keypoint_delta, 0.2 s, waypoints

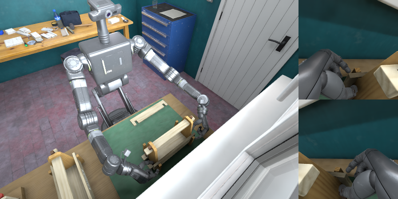R 35 787 223, 66 56 50, 60 1 -80, 18, tips 16 24 124, 16 70 125, 7 44 74, -10 41 65, -22 39 59. L 279 787 407, -67 56 -49, -60 -1 80, 19, tips 15 -24 124, 15 -70 125, 6 -44 73, -10 -41 66, -22 -39 59. Base. Camera 880, 1 75 66, 100 -1 0

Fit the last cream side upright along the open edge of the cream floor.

R493494495503500496498499503t500500500i500500500m500500500r500499501l500500500 L507494506502501496496500503i500500500m500500501r500500500l500500500 B500500500
